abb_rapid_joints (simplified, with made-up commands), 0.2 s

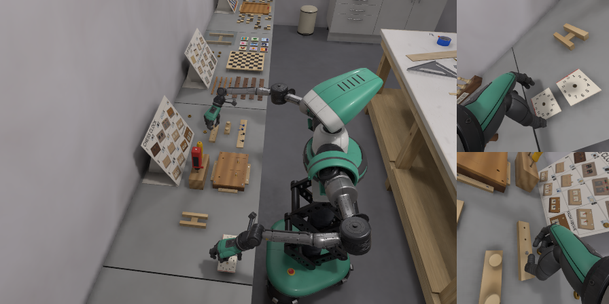R joints 85 47 -87 43 123 -68 -73, 618 -369 905, 0 -2 -100, 50 87 -2, 9, tips 18 30 106, 18 64 107, 7 43 74, -10 40 66, -22 39 59. L joints 60 106 -69 113 85 -38 14, 424 476 944, 0 0 -100, -100 0 0, 84, tips 15 3 125, 24 -96 125, 6 -96 125, -10 -40 66, -21 -39 60. Torso joints 268. Base. Camera 334 1166 2155, 9 -73 -68, -99 -13 1
T_ROB_R: MoveAbsJ [85.3,46.8,-86.7,43.4,122.6,-67.7,-73.3], v10, fine, tool0;
T_ROB_R: g_MoveTo 8.7;
T_ROB_R: Set_thumb [17.8,30.0,106.2];
T_ROB_R: Set_index [17.8,64.0,107.3];
T_ROB_R: Set_middle [6.7,43.3,74.0];
T_ROB_R: Set_ring [-9.9,40.2,65.9];
T_ROB_R: Set_little [-21.6,39.3,59.1];
T_ROB_L: MoveAbsJ [59.8,105.7,-68.6,113.1,84.6,-37.8,13.9], v10, fine, tool0;
T_ROB_L: g_MoveTo 83.5;
T_ROB_L: Set_thumb [14.8,2.6,124.6];
T_ROB_L: Set_index [24.0,-96.0,125.2];
T_ROB_L: Set_middle [6.1,-95.8,125.4];
T_ROB_L: Set_ring [-9.7,-39.8,65.9];
T_ROB_L: Set_little [-21.4,-39.2,59.6];
Set_torso [267.6];
Set_base [0.0,0.0,0.0];

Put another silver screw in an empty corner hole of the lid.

T_ROB_R: MoveAbsJ [83.4,45.9,-86.0,42.0,122.8,-66.7,-74.8], v100, fine, tool0;
T_ROB_R: g_MoveTo 8.8;
T_ROB_R: Set_thumb [17.9,29.9,106.2];
T_ROB_R: Set_index [17.8,63.9,107.2];
T_ROB_R: Set_middle [6.7,43.5,73.7];
T_ROB_R: Set_ring [-10.0,40.1,65.8];
T_ROB_R: Set_little [-21.3,39.4,58.8];
T_ROB_L: g_MoveTo 83.3;
T_ROB_L: Set_thumb [14.9,2.5,124.6];
T_ROB_L: Set_index [24.0,-96.2,125.2];
T_ROB_L: Set_middle [6.1,-95.4,125.3];
T_ROB_L: Set_ring [-9.8,-40.5,65.4];
T_ROB_L: Set_little [-21.3,-39.2,59.6];
Set_base [0.1,-0.1,0.0];
